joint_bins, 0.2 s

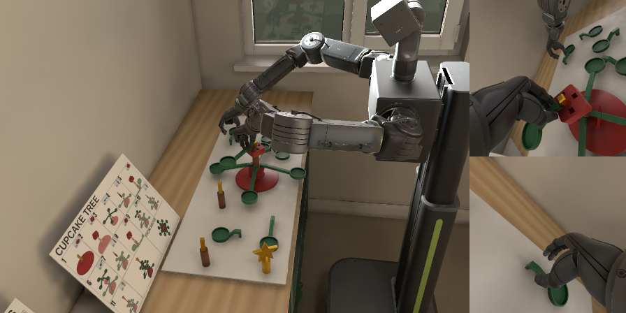R joints 97 39 -122 81 64 -39 61, 651 -228 71, 0 0 -100, 100 1 0, 36, tips 13 15 104, 20 64 105, 6 63 105, -8 34 55, -18 33 50. L joints 110 29 -116 107 69 -42 49, 530 17 167, 6 4 -100, -75 66 -2, 7, tips 13 -27 105, 20 -46 106, 6 -47 106, -8 -36 47, -18 -35 42. Torso joints 735. Base. Camera 249 1221 991, 22 -79 -57, -97 -21 -8

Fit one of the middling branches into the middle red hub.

126 127 128 127 127 129 129 96 128 132 128 128 124 128 128 124 128 128 128 128 128 128 128 128 128 128 128 128 128 128 0 126 135 130 128 125 129 129 126 129 128 128 128 128 128 128 128 128 128 128
